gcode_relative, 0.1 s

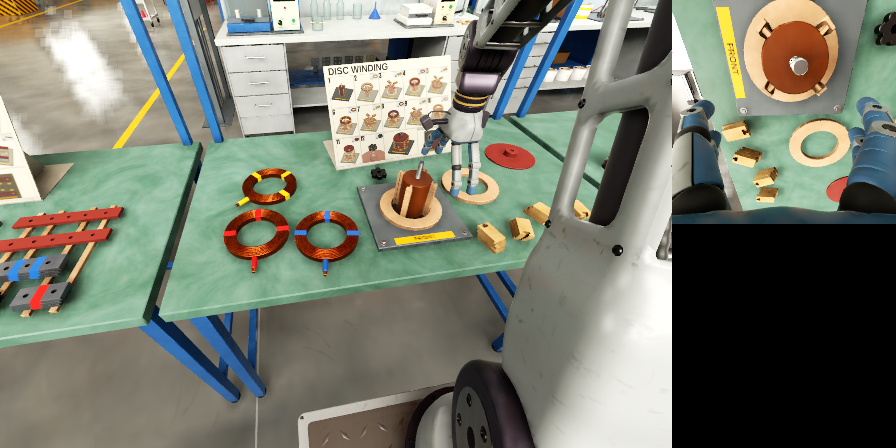R 786 -173 994, 0 0 -100, 100 0 0, 126, tips 19 -81 143, 18 83 142, -18 83 142, -18 -83 142. Base. Camera 294 176 1374, 68 -12 -72, -17 -99 0

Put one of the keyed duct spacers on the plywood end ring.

G91 G1 X-6.5 Y-24.8 Z-5.6 A0.1 B0.3 C-6.5 S126.1
M100 (thumb) 0.0 1.6 0.2
M100 (index) 0.0 -3.2 0.3
M100 (middle) 0.0 -3.6 0.4
M100 (ring) 0.0 3.6 0.4
